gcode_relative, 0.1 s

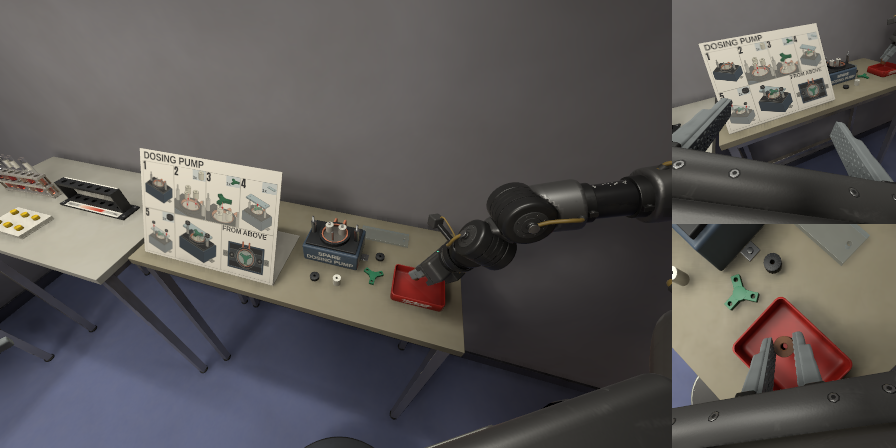R 453 -312 931, 42 20 -88, 43 -90 0, 20. L 445 467 1084, 63 -76 -15, -76 -56 -34, 110. Head -14 44. Camera 128 -21 1467, 70 -17 -70, -24 -97 0

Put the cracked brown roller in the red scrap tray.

T1 G91 G1 X0.0 Y-0.1 Z0.0 A0.0 B0.0 C0.0 S12.7
T2 G91 G1 X0.1 Y-0.1 Z0.0
